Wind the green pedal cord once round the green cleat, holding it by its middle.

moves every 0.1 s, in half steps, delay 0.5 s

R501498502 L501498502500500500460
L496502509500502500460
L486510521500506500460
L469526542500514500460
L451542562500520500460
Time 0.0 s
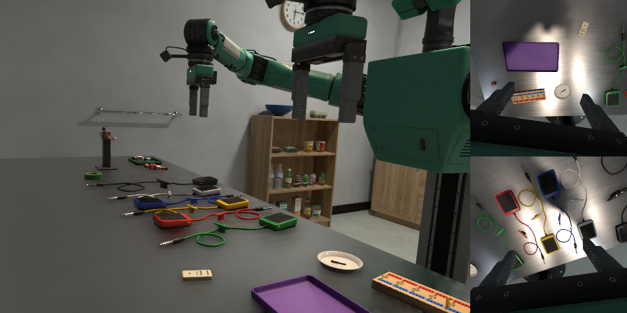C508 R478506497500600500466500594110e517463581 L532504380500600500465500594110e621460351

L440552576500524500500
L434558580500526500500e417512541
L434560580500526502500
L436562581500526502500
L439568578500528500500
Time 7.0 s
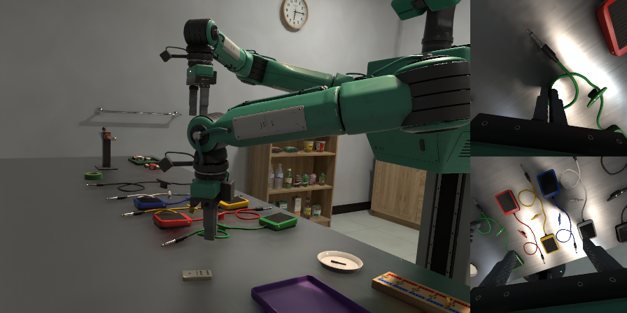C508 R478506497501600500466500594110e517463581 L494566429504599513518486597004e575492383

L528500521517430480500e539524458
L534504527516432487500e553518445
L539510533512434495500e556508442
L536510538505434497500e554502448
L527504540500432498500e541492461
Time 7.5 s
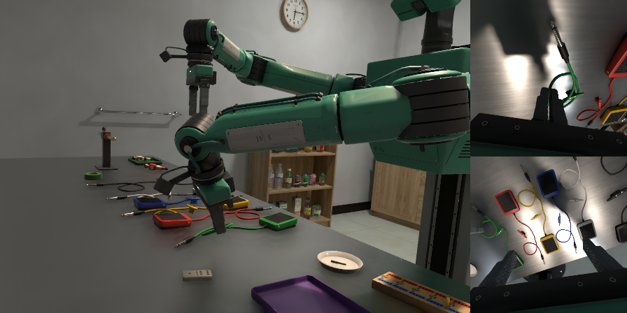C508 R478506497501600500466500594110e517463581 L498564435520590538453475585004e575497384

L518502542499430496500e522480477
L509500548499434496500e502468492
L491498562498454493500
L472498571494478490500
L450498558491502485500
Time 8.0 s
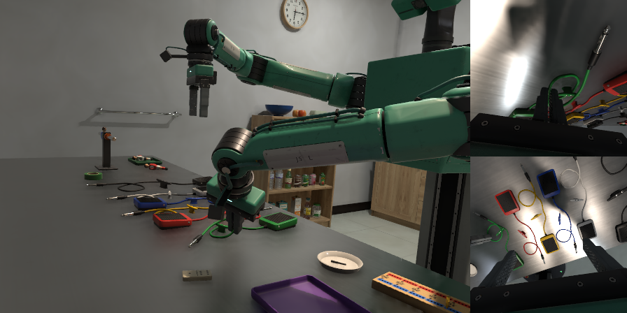C508 R478506497501600500466500594110e517463581 L506566442500583555411475538004e588499370

L437498538490520483500
L441500522490538483500
L453504513492546483500
L471504507493538488500
L484502504496526493500
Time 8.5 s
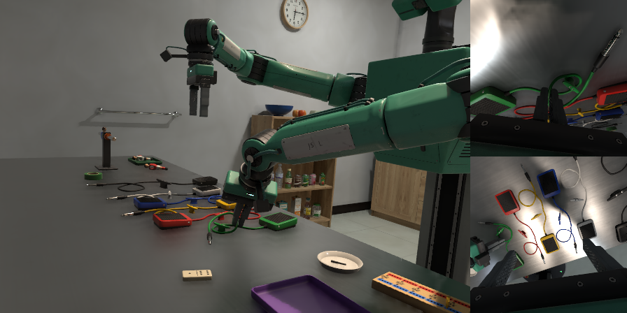C508 R478506497501600500466500594110e517463581 L506567456481585548402481495004e585493371

L494500500
L499500498500504500500
L500498498
hold
hold
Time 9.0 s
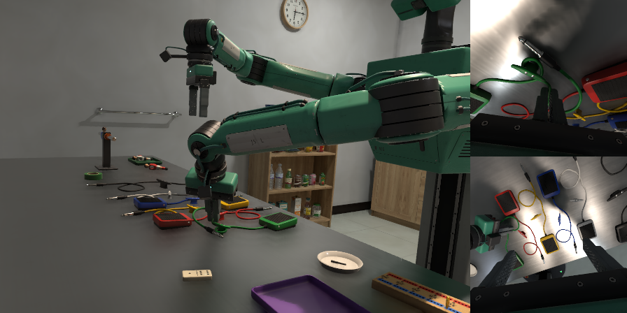C508 R478506497501600500466500594110e517463581 L492568462507590542403496525004e568497394

hold
L502500499500500502514
L502498499
L502482499496500501500e492482508
L502460499489500503540
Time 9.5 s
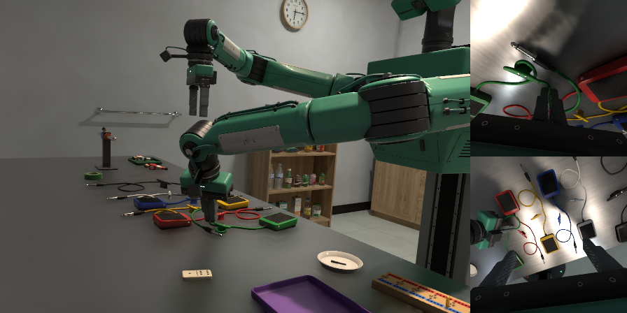C508 R478506497501600500466500594110e517463581 L491568463511591541405498530004e567498397

L502434500476500506540
L502416499465502508521
L502402500460502511500
L502406500460500511500e487406536
L502426499465500508500
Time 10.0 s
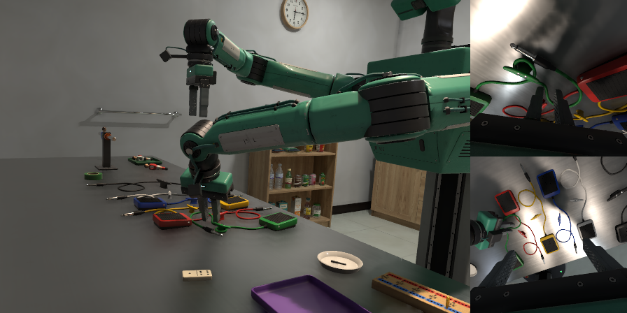C508 R478506497501600500466500594110e517463581 L491567462510591540405497530018e567496397

L502448499474500506500
L502474499487500503500
L503490497496500501500
hold
L502498499
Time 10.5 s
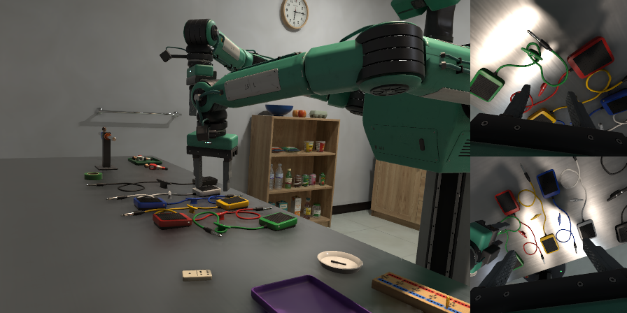C508 R478506497501600500466500594110e517463581 L491546462502599512405499531060e564475401

hold
hold
hold
hold
hold
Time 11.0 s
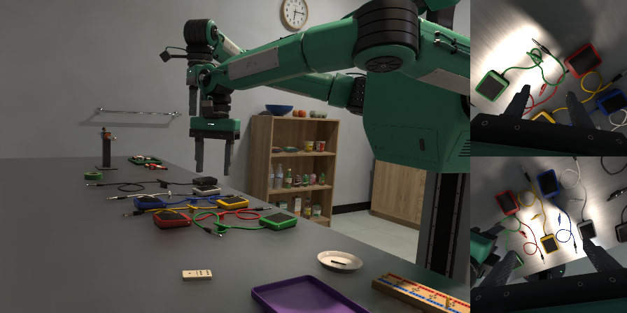C508 R478506497501600500466500594110e517463581 L491540462500600499405500532060e564467405

hold
hold
hold
hold
hold
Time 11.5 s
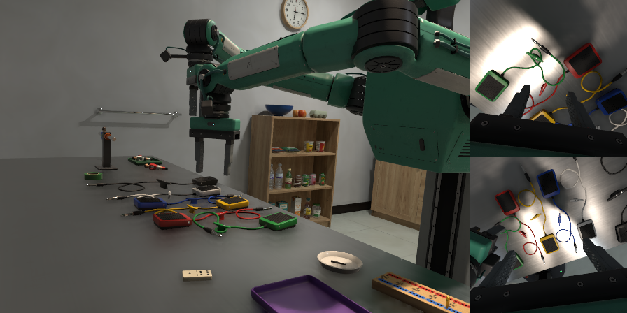C508 R478506497501600500466500594110e517463581 L491540462500600500405500532060e564467405

hold
hold
hold
hold
hold
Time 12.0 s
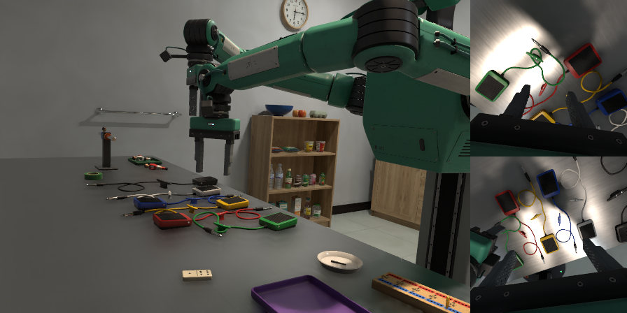C508 R478506497501600500466500594110e517463581 L491540462500600500405500532060e564467405

done
